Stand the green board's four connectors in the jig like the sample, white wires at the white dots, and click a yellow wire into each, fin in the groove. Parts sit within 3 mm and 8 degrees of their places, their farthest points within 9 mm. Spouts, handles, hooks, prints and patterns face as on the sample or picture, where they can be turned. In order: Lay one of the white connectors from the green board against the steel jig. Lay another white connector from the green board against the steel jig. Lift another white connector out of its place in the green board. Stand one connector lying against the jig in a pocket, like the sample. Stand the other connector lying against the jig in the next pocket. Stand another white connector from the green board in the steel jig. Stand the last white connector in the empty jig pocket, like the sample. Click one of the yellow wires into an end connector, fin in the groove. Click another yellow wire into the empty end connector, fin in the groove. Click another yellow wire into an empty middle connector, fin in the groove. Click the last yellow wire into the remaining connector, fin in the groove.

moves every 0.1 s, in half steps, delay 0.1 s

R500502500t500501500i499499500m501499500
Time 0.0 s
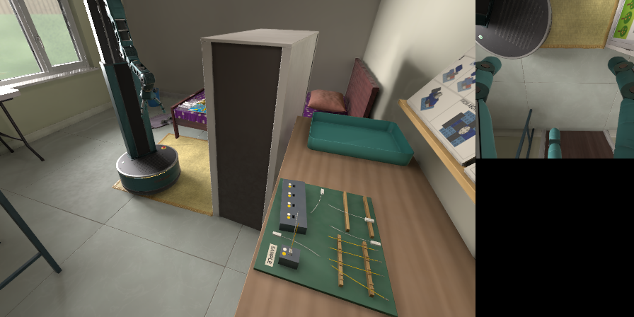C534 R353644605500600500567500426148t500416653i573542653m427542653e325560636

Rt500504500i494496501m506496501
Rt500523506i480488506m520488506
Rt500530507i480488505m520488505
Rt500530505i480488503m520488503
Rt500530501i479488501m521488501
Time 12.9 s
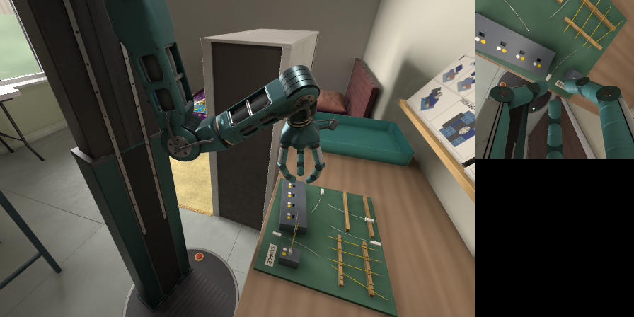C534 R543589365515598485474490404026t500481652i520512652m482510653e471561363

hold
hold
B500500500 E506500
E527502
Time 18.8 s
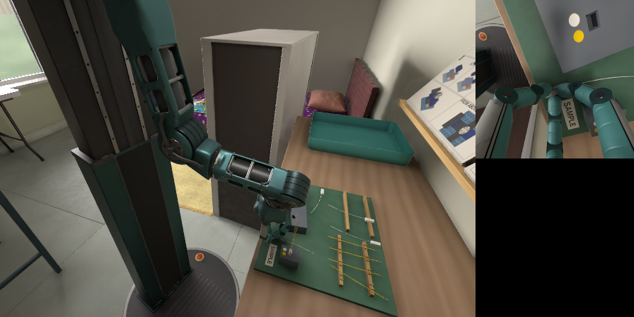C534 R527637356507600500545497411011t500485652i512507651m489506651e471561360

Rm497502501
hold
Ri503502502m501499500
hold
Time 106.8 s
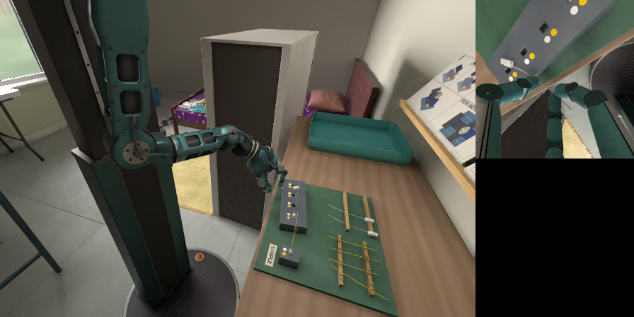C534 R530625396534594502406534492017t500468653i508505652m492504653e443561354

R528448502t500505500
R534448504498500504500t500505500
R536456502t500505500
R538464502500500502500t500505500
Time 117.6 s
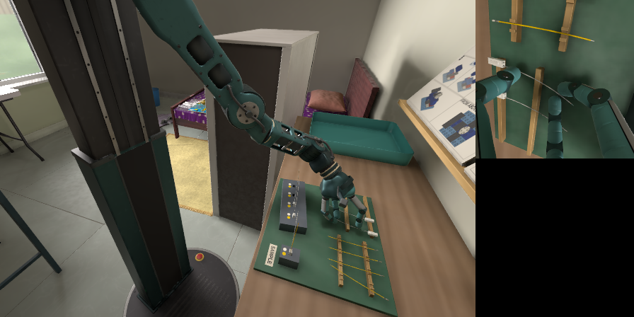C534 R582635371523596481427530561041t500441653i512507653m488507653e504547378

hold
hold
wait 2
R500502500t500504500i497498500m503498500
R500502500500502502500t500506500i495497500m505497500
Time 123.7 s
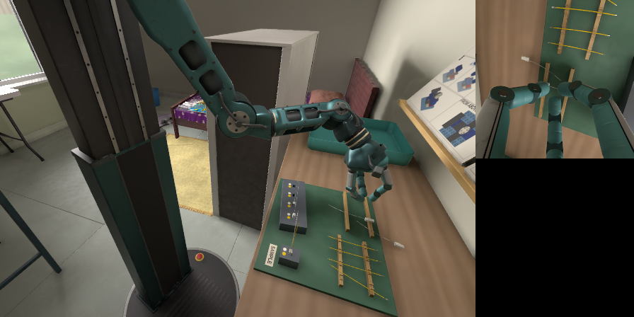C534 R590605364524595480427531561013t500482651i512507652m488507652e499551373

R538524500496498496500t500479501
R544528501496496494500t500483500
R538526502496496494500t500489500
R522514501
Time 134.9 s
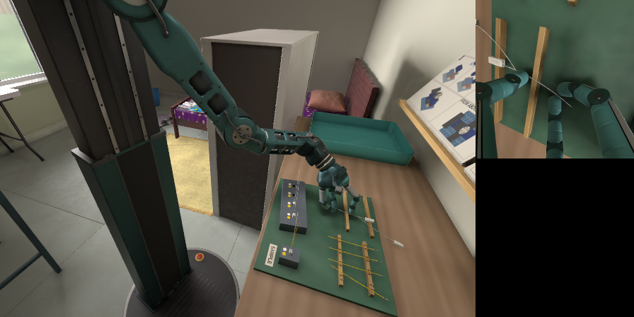C534 R585636384528594478426535557032t500452653i510506653m490506653e500564383

hold
hold
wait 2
Ri499499500m501500499
hold
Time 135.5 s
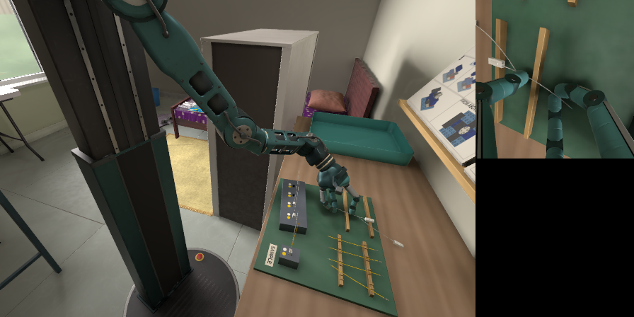C534 R585636383528594478426535557027t500452653i508504653m493504653e500564382

Ri498499500m501499498
hold
Ri500500499m500500501
Rt500487500i506503500m494503501
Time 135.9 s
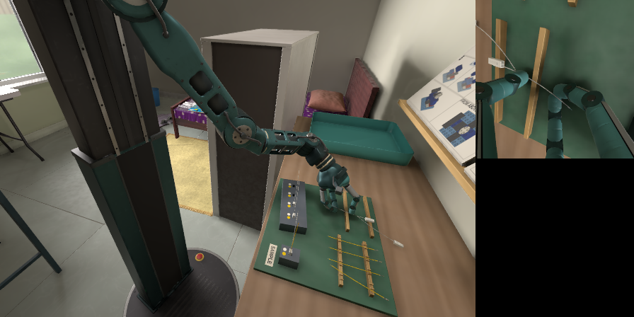C534 R585636383528594478426535557025t500452653i506504653m494504651e500564382

Rt500480500
hold
Rt500490499
hold
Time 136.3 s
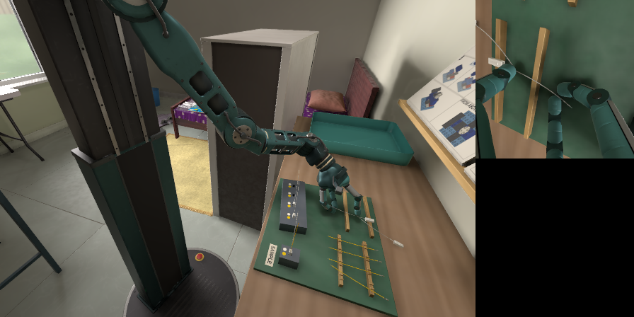C534 R585636383528594478426535557046t500433653i511507653m489507652e500564382

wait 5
Rt500513500i495497500m504498500
hold
R500498500t500511500
Rt500506500i495497499m504498500
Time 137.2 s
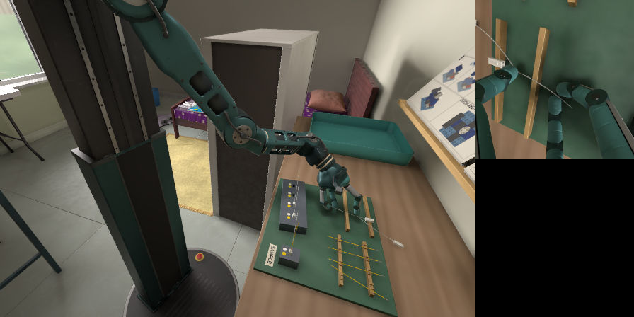C534 R585636383528594478426535557041t500437652i510506653m489506652e500564382

R500500500t500506500m504498500
R498500502i499499500m504498500
R483496515t500505500m499500500
R465492526t500505500
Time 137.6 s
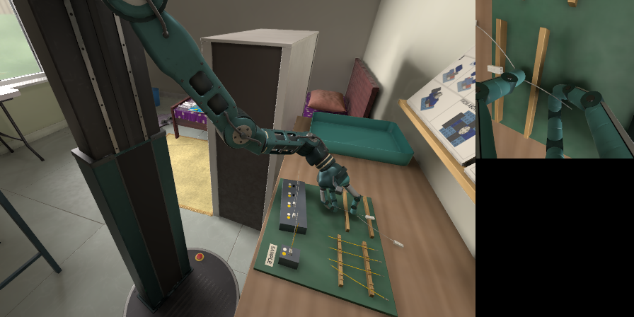C534 R585636383528594478426535557028t500447652i505503652m493504653e500564382

R473494520t500505500i501501500m497502500
R488498507t500505500
Rt500505500
Rt500505500
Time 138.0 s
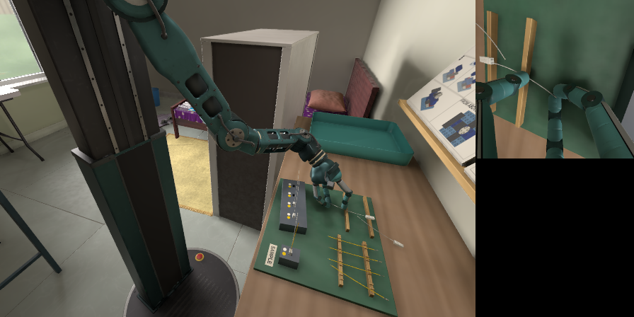C534 R580635387528593478426535557025t500454652i506504653m492505653e495566383

Rt500505500
Rt500505500
Rt500505500
Rt500505500
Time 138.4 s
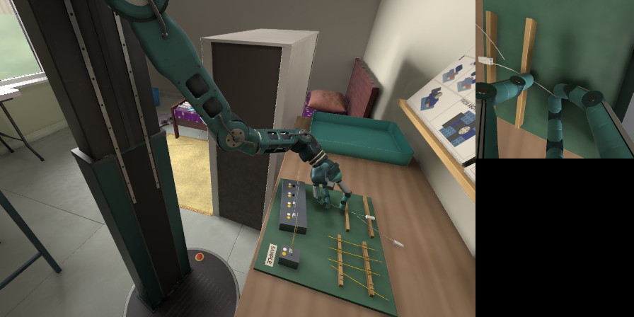C534 R580635387528594478426535557022t500460652i507504653m491505653e495566383

Rt500505500
Rt500494500i502501500m498501500
Rt500493500
Ri502501500m498501500
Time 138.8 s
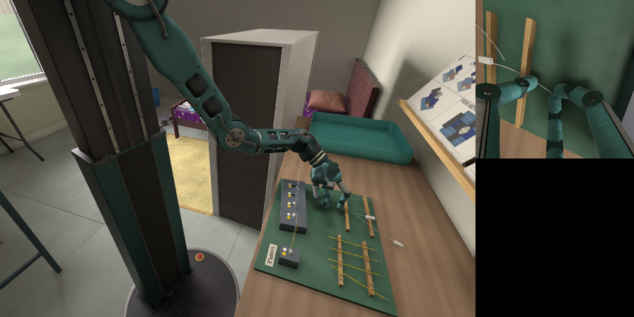C534 R580635387528594478426535557020t500464652i507504653m491505653e495566383

R500500500t500493500i502501500m498501500
Rt500494500i502501500m498501500
Ri502501500
Ri502501500
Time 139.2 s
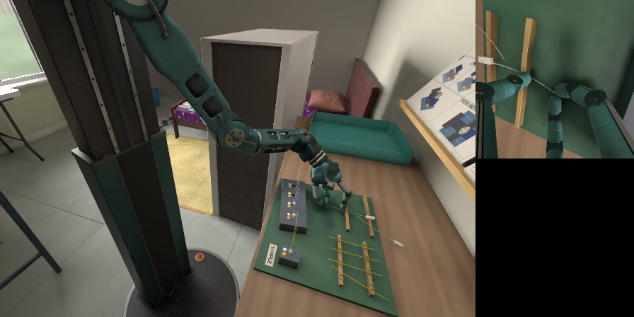C534 R580635387528594478426535557030t500454652i509505653m489506652e495566383

Ri502501500
Ri502501500
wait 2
R515502491500492498500
R529504482500486498500
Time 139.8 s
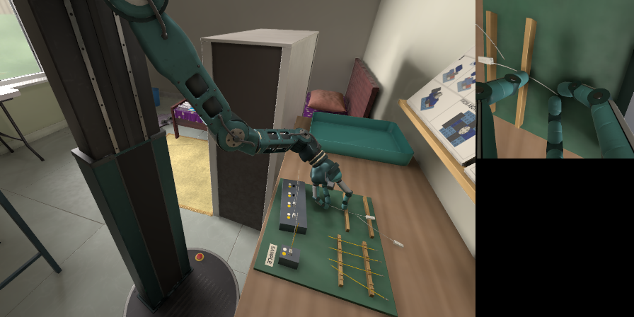C534 R581635387528594478425535556034t500452652i512507653m488507653e495566383

R527504480500488498500
R521504487500490498500
R512502493
hold
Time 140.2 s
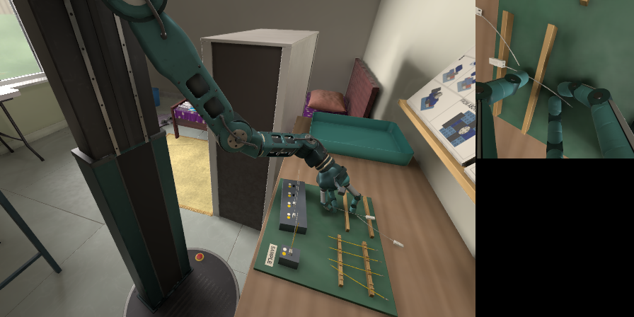C534 R586636384531593481421536549034t500452652i512507653m488507653e497566381

hold
hold
Ri499499500m501499500
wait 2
Ri499499500m501499500
hold
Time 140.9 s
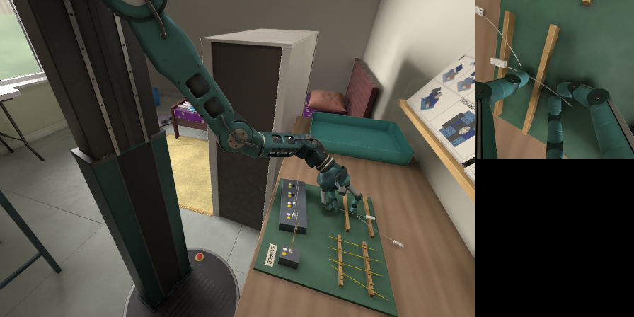C534 R586636384531593481421537549032t500452652i511506653m489506653e497566381

Ri499499500m501499500
hold
Ri499499500m501499500
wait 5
R498500500
R494498502
R488498507
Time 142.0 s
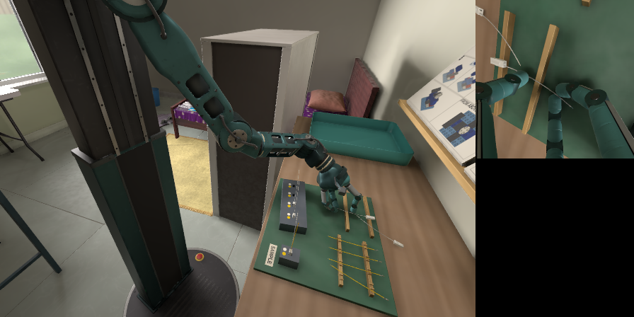C534 R586636384531593481421537549030t500452652i509505653m491505653e497566381

R481496511
R477494513
R485496509
hold
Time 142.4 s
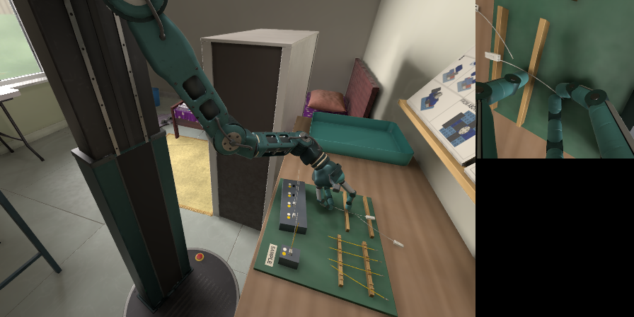C534 R582635386531593481421537549030t500452652i509505653m491505653e493568380

hold
hold
R512500493502500502500
R521500487
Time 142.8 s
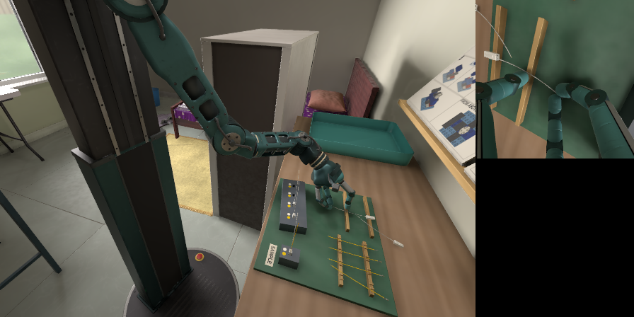C534 R582635386531593481421536549030t500452652i509505653m491505653e493568380

R521502487
R516502493
R508504496
R502506498500498500500
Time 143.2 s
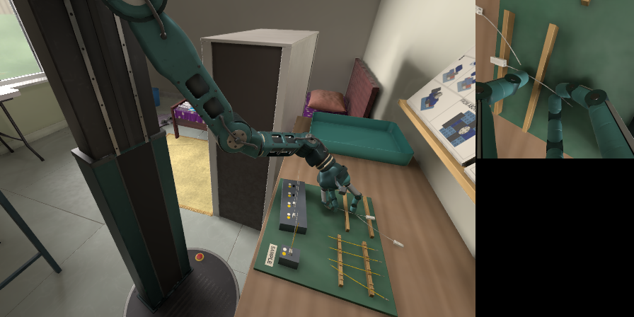C534 R586636384530594482421535550030t500452652i509505653m491505653e497566380

hold
R500502500
hold
R500500500
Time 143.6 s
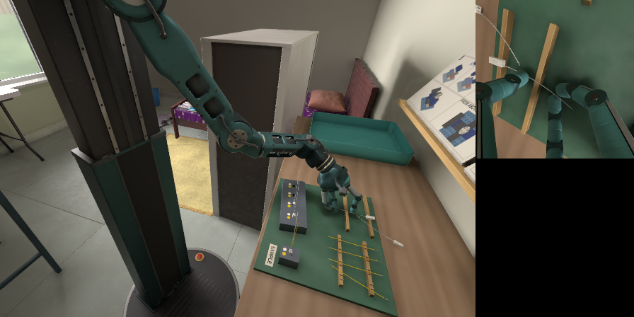C534 R586637384530594482420535549030t500452652i509505653m491505653e497566380

Ri496498499m504498499
hold
hold
hold
hold
